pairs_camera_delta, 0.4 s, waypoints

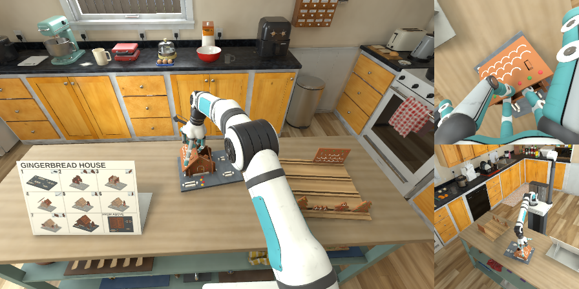R -120 15 958, -23 74 63, 95 3 31, 28, tips 0 12 129, 111 -36 129, 16 23 151, -15 23 151, -117 -38 125. Base. Camera 1674, 0 -73 -68

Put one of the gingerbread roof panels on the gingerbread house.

position x=+3 y=+1 z=+2 grip=-16 thumb thumb_x=+0 thumb_y=+3 thumb_z=-3 index index_x=+0 index_y=+0 index_z=+0 middle middle_x=-1 middle_y=-5 middle_z=-2 ring ring_x=+2 ring_y=-6 ring_z=-2 little little_x=+0 little_y=+0 little_z=+0 | base forward=+0 left=+0 turn_left=+0.0
